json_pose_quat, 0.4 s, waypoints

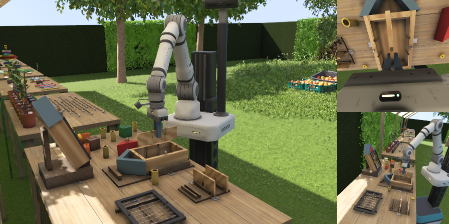R 513 106 151, -1 0 -100, -45 -89 0, 7. Base. Camera 1598 878 594, -81 -53 -25, -54 84 -2
{"arm": {"position": [0.513, 0.106, 0.151], "rotation": [0.002, 0.973, -0.230, -0.002], "gripper": 0.007}, "base": [0.000, 0.000, 0.000]}

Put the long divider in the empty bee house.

{"arm": {"position": [0.514, 0.107, 0.122], "rotation": [0.057, 0.971, -0.229, -0.032], "gripper": 0.000}}
